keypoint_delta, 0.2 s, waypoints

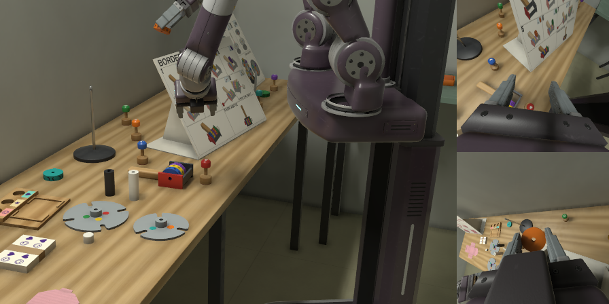R -184 313 1820, -71 66 -25, 4 39 92, 49. L -69 460 1467, -2 68 73, 99 -7 9, 68. Base. Camera 643, 1 36 93, 100 -2 0

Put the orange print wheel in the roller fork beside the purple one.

R532505418511486474497493460 L500500500 B500500500
